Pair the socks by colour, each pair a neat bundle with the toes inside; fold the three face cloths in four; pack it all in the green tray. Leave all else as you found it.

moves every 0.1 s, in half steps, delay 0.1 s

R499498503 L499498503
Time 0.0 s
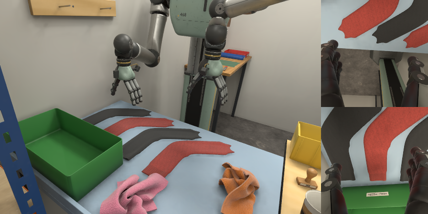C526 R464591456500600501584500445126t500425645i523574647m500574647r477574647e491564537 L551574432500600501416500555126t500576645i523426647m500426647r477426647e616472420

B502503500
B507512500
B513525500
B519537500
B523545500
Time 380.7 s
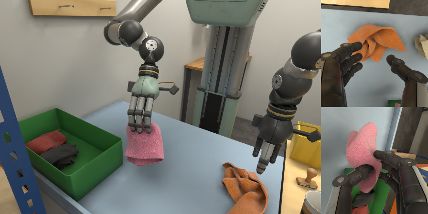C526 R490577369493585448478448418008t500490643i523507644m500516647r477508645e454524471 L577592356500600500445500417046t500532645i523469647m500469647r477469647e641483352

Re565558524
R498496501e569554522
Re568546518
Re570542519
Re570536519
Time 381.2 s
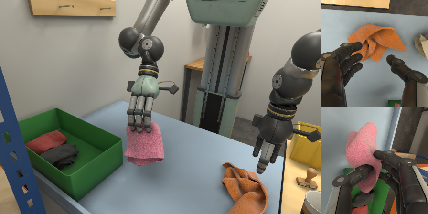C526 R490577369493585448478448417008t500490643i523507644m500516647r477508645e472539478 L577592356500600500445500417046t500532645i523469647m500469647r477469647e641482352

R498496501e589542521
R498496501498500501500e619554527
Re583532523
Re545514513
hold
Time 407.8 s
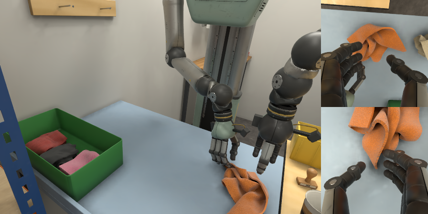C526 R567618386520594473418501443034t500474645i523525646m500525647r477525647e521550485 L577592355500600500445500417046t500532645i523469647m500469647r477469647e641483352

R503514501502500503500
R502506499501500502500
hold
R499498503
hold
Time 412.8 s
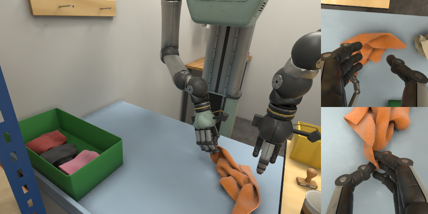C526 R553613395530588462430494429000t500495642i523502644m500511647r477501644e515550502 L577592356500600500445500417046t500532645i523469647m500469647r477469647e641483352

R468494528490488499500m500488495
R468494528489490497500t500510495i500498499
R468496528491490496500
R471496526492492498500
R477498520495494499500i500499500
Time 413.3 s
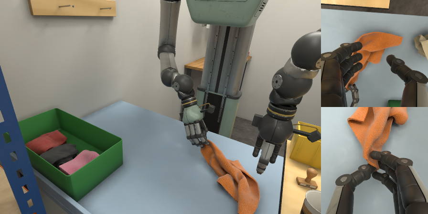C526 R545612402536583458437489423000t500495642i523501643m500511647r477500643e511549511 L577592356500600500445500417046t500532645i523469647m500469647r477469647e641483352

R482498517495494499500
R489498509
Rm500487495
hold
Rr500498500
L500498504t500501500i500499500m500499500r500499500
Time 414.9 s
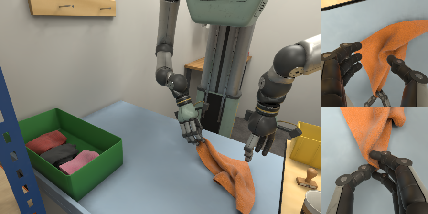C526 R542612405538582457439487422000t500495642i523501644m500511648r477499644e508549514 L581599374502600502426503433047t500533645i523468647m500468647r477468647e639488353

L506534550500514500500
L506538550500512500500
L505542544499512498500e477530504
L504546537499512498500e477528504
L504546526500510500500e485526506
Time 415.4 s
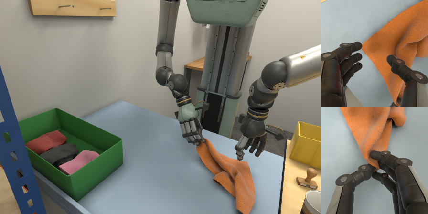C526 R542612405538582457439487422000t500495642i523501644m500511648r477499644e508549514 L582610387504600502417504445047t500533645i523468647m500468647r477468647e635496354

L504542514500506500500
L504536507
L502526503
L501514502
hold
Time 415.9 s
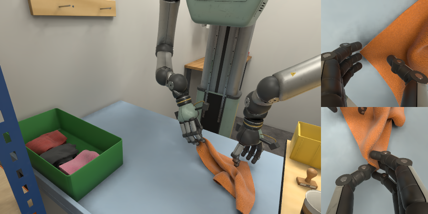C526 R542612405538582457439487422000t500495642i523501644m500511648r477499644e508549514 L583620390504600502415504448047t500533645i523468647m500468647r477468647e632502356

hold
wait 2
L498500501
L497504502
L497506502
L498504501
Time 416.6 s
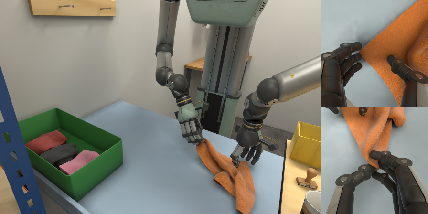C526 R542612405538582457439487422000t500495642i523501644m500511648r477499644e508549514 L583621390504600502415504448047t500533645i523468647m500468647r477468647e632503356

L498504501
L499506503
hold
L499500503
Lt500501500
hold
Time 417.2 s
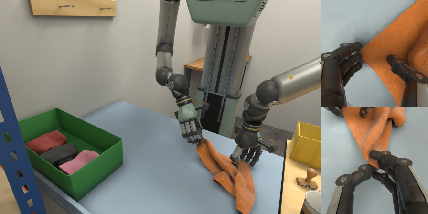C526 R542612405538582457439487422000t500495642i523501644m500511648r477499644e508549514 L583622390504600502415504448047t500533645i523468647m500468647r477468647e631503357

hold
hold
L499502503
hold
L499502503
Lt500502500
L499502503502500499500
L499504503t500502501
Lt500502501
hold
Lt500503501
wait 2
Lt500500501i500501500m500501500
L502502503t500495499i500503499m500504499r500503499
Lt500489498i500506499m500506499r500506499
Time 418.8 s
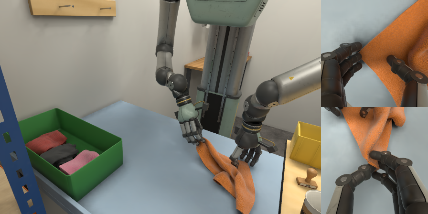C526 R542612405538582457439487422000t500495642i523501644m500511648r477499644e508549514 L582622390503600502415504448047t500532645i523468647m500468647r477468647e631504357

Lt500486497i500508499m500508499r500508499
L502504503t500485497i500508499m500508499r500508499
Lt500488497i500507499m500507499r500507499
Ri500499499 Lt500495500
Lt500499501i500503500r500503500
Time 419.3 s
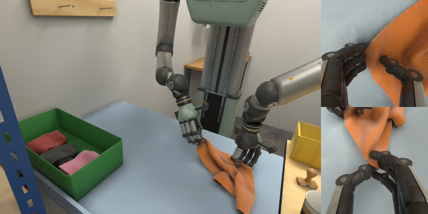C526 R542612405538582457439487422000t500495642i523501644m500511648r477499644e508549514 L583623390504600502415504448025t500519642i523477645m500476645r477477645e631504357

L501502502t500502502i500501501m500502501r500501501
Ri500499500 Lt500503502
L501504502t500504502
L499504503
hold
L501504502t500506502i500498501m500498501r500498501
Lt500508502i500496501m500496501r500496501
L499502503t500509502i500495501r500496501
Lt500510502m500495501
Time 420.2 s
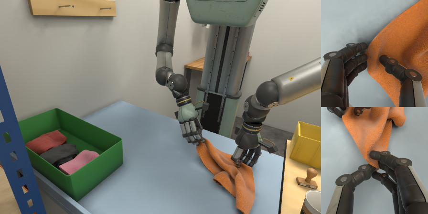C526 R542612405538582457439487422000t500495642i523500643m500511648r477499644e508549514 L583623390504600502415505448022t500519643i523477647m500479646r477477647e631504357

Lt500511502i500498500m500494501r500498500
Lt500511502
Lm500495501
Lt500502501i500502499m500499500r500502499
L501504502t500495500i500504499m500503500r500504499
L501504502500500500500t500489498i500507498m500506499r500507498
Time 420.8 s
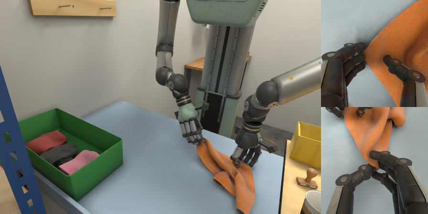C526 R542612405538582457439487422000t500495642i523500643m500511648r477499644e508549514 L583623390504600502415504448033t500525644i523475647m500475646r477475647e631504357

Lt500485496i500508498m500509498r500508498
Li500507498m500508498r500507498
L504502502t500490497i500506499m500507499r500506499
Lt500493498i500505499m500506499r500505499
L502502503i500504500m500505500r500504500
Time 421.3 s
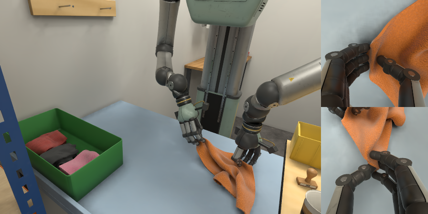C526 R542612405538582457439487422000t500495642i523500644m500511648r477499644e508549514 L583623390504600503415504448011t500512640i523484644m500483644r477484644e632504357

Lt500499501
L499502503t500502502i500500501m500501501r500500501
Lt500504502i500499501m500500501r500499501
L498504501t500504502r500499501
Lt500504503m500499502r500499501
L499504503
L499502503t500500501i500502500m500501501r500502500
Lt500494498i500505499m500504500r500505499
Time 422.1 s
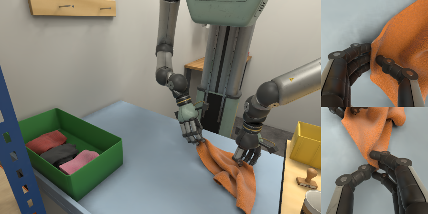C526 R542612405538582457439487422000t500495642i523500644m500511648r477499644e508549514 L584623390504600503415505448007t500511642i523486645m500486645r477486646e632504357

L501504502t500491496i500507498m500506499r500507498
Lr500506498
L502502503t500492497i500505499m500506499
Lm500506499r500504499
L502504503r500504499
Lt500491497m500506499r500505499
L502502503t500491496
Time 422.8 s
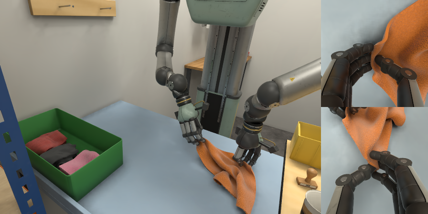C526 R542612405538582457439487422000t500495642i523500644m500511648r477499644e508549514 L584623390504600503415505448004t500509642i523490645m500487645r477490645e632504357

Li500504498
Lt500490496i500505498m500507498r500505498
hold
L502504503
hold
hold
hold
L502502503
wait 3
R500494507499500503500 L500492504498502501500
R498490513499502505500 L498480504498504504500
R496484516496504509500 L495466503494506506500
R492478518495504512500 L492456502492506507500
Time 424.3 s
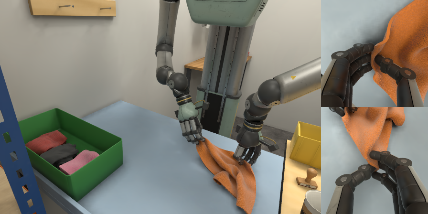C526 R542611405537582457439486422000t500495642i523500644m500511648r477499644e508548516 L584622391503600502414503449004t500509643i523491645m500487646r477491645e633503357

R488474519495504512500 L487452501492506507500r500506498
R484472516494504513500 L483450499494506506500i500505498
R478470511494502513500 L476452495493506504500
R475468505493502511500 L472454491495506503500
R472466500493502511500 L467456492495506503500m500508497
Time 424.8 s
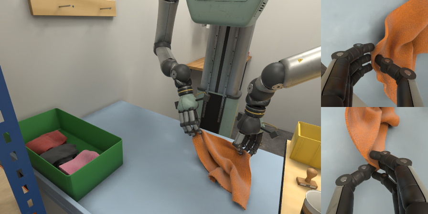C526 R538605409526584452439476425000t500495642i523500644m500511648r477499644e504546524 L581610390497600496412495454004t500509643i523491645m500487646r477491645e636498355

R471464498493502511500 L462458490494506501500
R467464496493504511500 L460460487494508501500
R466464494493504511500 L459460485495506503500
R467464492493502511500t500510495 L459460485495506503500e460478484
R466464490494502513500 L460462484494506501500t500489495e459480485
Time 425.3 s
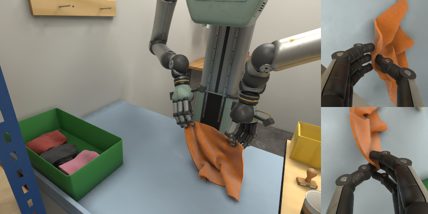C526 R529595408515583446440463429000t500495642i523500643m500511648r477499644e498544527 L569597386493599491409490460004t500509643i523491645m500487646r477492645e629494352

R466464490494502513500 L461462481494506501500e465484488
R466466490494502510500 L462464483495506503500e471482490
R470466488494504510500 L464464482495506503500
R470466488496504509500e472498484 L465462481494506501500
R467466487496504509500 L464462479494506501500
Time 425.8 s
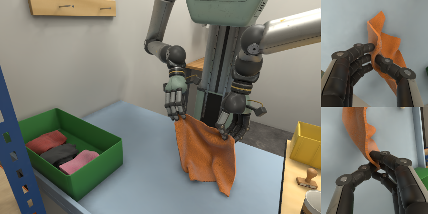C526 R520585404505581441443454432000t500496642i523500643m500511648r477499644e492543525 L559588380490599486407486466004t500509643i523491645m500487646r477492645e620489348

R465466484496504509500 L463464480494506501500
R465464481496502509500 L462464478494506501500e461462488
R463466480497502511500 L462464476495504503500e463452489
R464466479497504511500m500486495 L461464474495504503500
R463468477496504509500 L464466475494506501500
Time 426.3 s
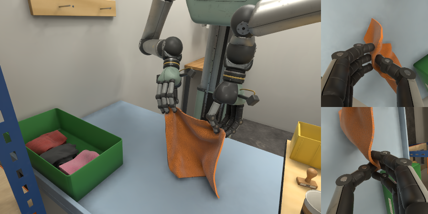C526 R510576399496579439446447435000t500496642i523500643m500511648r477499644e485543520 L549578374488598482406483471004t500509643i523491645m500487646r477492645e611480346

R465470476498502508500 L466468474494506501500e476468495
R467468475498502508500 L466468474495506503500e475454496
R468468473496504509500i500499500 L467470471495506503500
R468472470496504509500 L467472468494506501500
R467474468498504508500 L467472468494504501500
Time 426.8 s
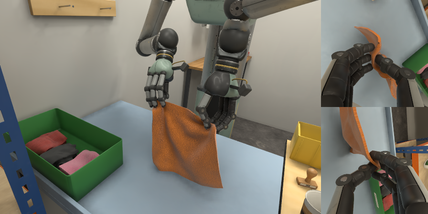C526 R501568392489577437448441438000t500496642i523500643m500511648r477499644e481543512 L540570367485596478405480477004t500509643i523491645m500487646r477492645e605471345

R469476467500502507500t500510495 L467474468495504503500
R469476467500502507500 L470476464495504503500
R471476466499502505500 L471478463i500505499m500508498
R470476464499502505500 L470478464497502502500
R473482467500502504500 L472482468497502502500
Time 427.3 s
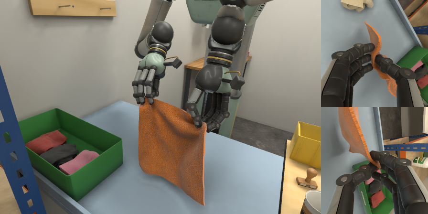C526 R491561382481575436451437440000t500496642i523500644m500511648r477499644e484546503 L530563356483595474404477482004t500509643i523491645m500487646r477492645e603467344

R477484472 L478486474496502500500i500505498m500509497
R484490481499500503500 L484488481497502502500
R493494492 L493492492
hold
hold
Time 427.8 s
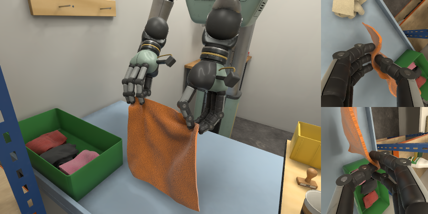C526 R485558375479575437452436440000t500496642i523500644m500512648r477499644e487547496 L524560349481594472404476484004t500509643i523492645m500488646r477492645e602465345

hold
hold
hold
hold
hold
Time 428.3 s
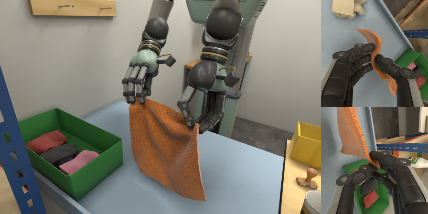C526 R485558375479574437453436440000t500496642i523500644m500512648r477499644e487547496 L525560349481594472404475484004t500509643i523492645m500488646r477492645e602465345

hold
hold
R498504501 L500510500
R497512499 L499522498499500498500
R497522499502500499500 L498534497
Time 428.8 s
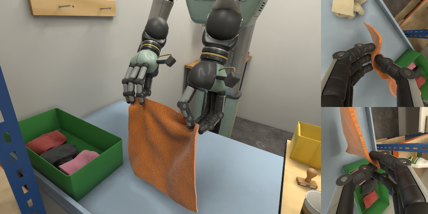C526 R485558375479574437453435440000t500496642i523500644m500512648r477499644e487547496 L525561349481594472404475484004t500509643i523492645m500488646r477492645e602466345

R497528502 L498540497
R497530502504500500500 L501546497e492520502
R499532503504500500500 L501544502e492520502
R505534509503502498500 L504542507502500499500
R509534515505502497500 L507538512503500498500
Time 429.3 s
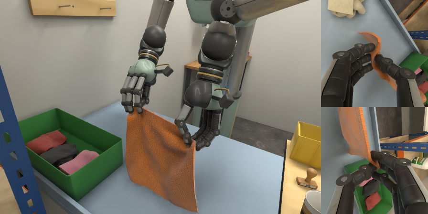C526 R484565375479576439452437438000t500496642i523500644m500512648r477499644e488547497 L524571348482594472404476484004t500509643i523492645m500488646r477492645e599471345

R514536524505502497500 L512534521503500498500
R520534530505502497500 L519532528505500497500
R524534537505502497500 L521530532505500497500
R527534542505502497500 L523530535505500497500
R528536544505502497500 L524530537505500497500
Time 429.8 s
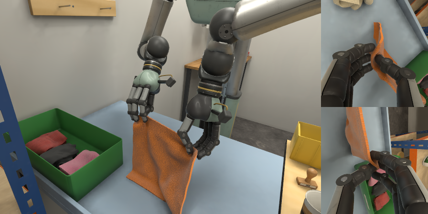C526 R488575380480579442449441437000t500496642i523500644m500512648r477499644e486546502 L527581352484596475404479483004t500509643i523492645m500488646r477492645e599477346

R527534542505502497500e484492524 L524528537505500497500
R528534539507500496500e486492520 L523528535504500495500
R527532538507500496500e490492518 L522528533504500495500
R524532537505502497500e493494516 L521530532503500498500
R524532537505502497500 L521530532503500498500
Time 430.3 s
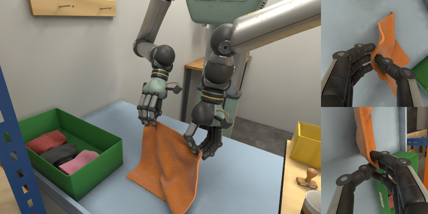C526 R495585391482583447447447434000t500496642i523500644m500511648r477499644e480543509 L533590362487597480403484482004t500509643i523492645m500488646r477492645e600483347

R526532536505502497500 L524528532505500497500
R526532536505502497500 L522526533
R523530535505502497500 L522528533503500498500
R524530537505502497500 L522528533503500498500
R525528539503502498500 L521524532503500498500r500505498
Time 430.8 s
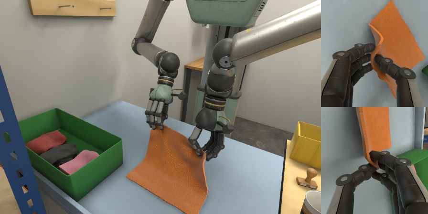C526 R502595401484586452444452433000t500496642i523500644m500511648r477499644e478542512 L540599371490598484403487481004t500509643i523492645m500488646r477492645e601489348

R527528538503502498500 L522524533503500498500
R525528539505502497500 L523524535505500497500
R525526539505502497500 L525522534505500497500
R528522539505502497500 L526520536503500498500
R528522539506500499500e494496501 L525520539503500498500
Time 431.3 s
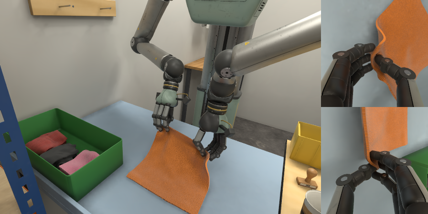C526 R508603411485588456441456432000t500496642i523500644m500511648r477499644e476541515 L545605380492599488402490481004t500509643i523492645m500488646r477492645e602494350

R526522540506500499500e494496501 L524518537503500498500
R526520540506500499500 L524518537503500498500
R527520542505500497500 L525516539503500498500e497514506
R527518542505500497500 L525516539505500497500
R529516541506500499500 L524514537
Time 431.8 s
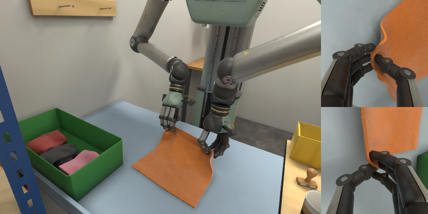C526 R515609422487591460440461430000t500496642i523500644m500511648r477499644e475540516 L552611390494599491402492480004t500509643i523492645m500488646r477492645e602499352

R526514536504500500500 L523512535503500498500
R522510529504500500500 L520510530
R515506521 L514506520502500499500
R507502512 L509502511
R503500505 L503500505
